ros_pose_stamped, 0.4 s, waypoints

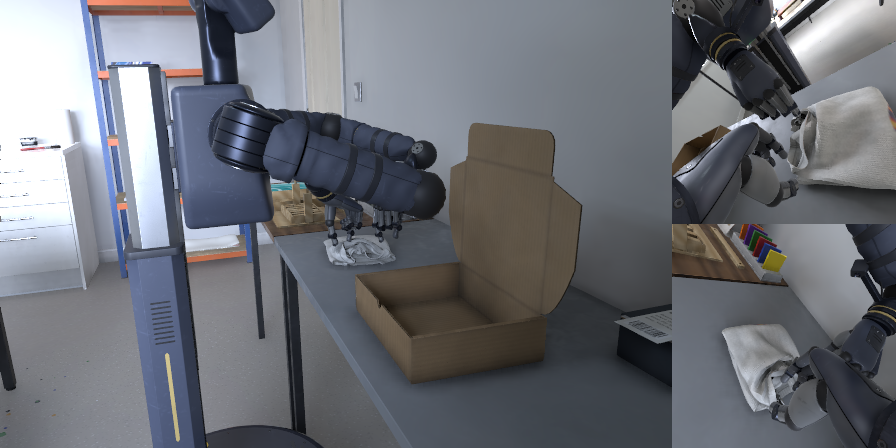R 322 86 67, 0 0 -100, 90 43 0, 18, tips 15 24 124, 15 70 125, 6 43 74, -10 40 66, -21 39 60. L 439 68 67, 0 -1 -100, 94 33 0, 19, tips 15 -23 125, 15 -70 126, 6 -44 74, -10 -40 66, -21 -39 60. Base. Camera -38 -1119 433, 27 93 -25, 96 -28 -4
right_pose: {position: {x: 0.3215, y: 0.0857, z: 0.0672}, orientation: {x: -0.534, y: -0.846, z: 0.002, w: 0.001}}
right_gripper: {position: 0.0180}
right_thumb: {thumb_x: 0.0151, thumb_y: 0.0238, thumb_z: 0.1245}
right_index: {index_x: 0.0152, index_y: 0.0703, index_z: 0.1253}
right_middle: {middle_x: 0.0058, middle_y: 0.0433, middle_z: 0.0740}
right_ring: {ring_x: -0.0097, ring_y: 0.0399, ring_z: 0.0659}
right_little: {little_x: -0.0207, little_y: 0.0387, little_z: 0.0596}
left_pose: {position: {x: 0.4387, y: 0.0680, z: 0.0673}, orientation: {x: 0.578, y: 0.816, z: -0.003, w: 0.001}}
left_gripper: {position: 0.0190}
left_thumb: {thumb_x: 0.0151, thumb_y: -0.0231, thumb_z: 0.1245}
left_index: {index_x: 0.0151, index_y: -0.0705, index_z: 0.1257}
left_middle: {middle_x: 0.0062, middle_y: -0.0438, middle_z: 0.0741}
left_ring: {ring_x: -0.0095, ring_y: -0.0401, ring_z: 0.0659}
left_little: {little_x: -0.0211, little_y: -0.0387, little_z: 0.0601}
base: {forward: 0.0000, left: 0.0000, turn_left: 0.000}

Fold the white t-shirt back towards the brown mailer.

right_pose: {position: {x: 0.3226, y: 0.0860, z: 0.0641}, orientation: {x: -0.564, y: -0.826, z: 0.000, w: 0.000}}
right_gripper: {position: 0.0175}
right_thumb: {thumb_x: 0.0150, thumb_y: 0.0244, thumb_z: 0.1245}
right_index: {index_x: 0.0150, index_y: 0.0699, index_z: 0.1252}
right_middle: {middle_x: 0.0057, middle_y: 0.0434, middle_z: 0.0734}
right_ring: {ring_x: -0.0097, ring_y: 0.0400, ring_z: 0.0656}
right_little: {little_x: -0.0204, little_y: 0.0388, little_z: 0.0596}
left_pose: {position: {x: 0.4364, y: 0.0687, z: 0.0648}, orientation: {x: 0.611, y: 0.791, z: -0.003, w: 0.001}}
left_gripper: {position: 0.0187}
left_thumb: {thumb_x: 0.0154, thumb_y: -0.0232, thumb_z: 0.1245}
left_index: {index_x: 0.0149, index_y: -0.0702, index_z: 0.1257}
left_middle: {middle_x: 0.0062, middle_y: -0.0438, middle_z: 0.0743}
left_little: {little_x: -0.0209, little_y: -0.0386, little_z: 0.0601}
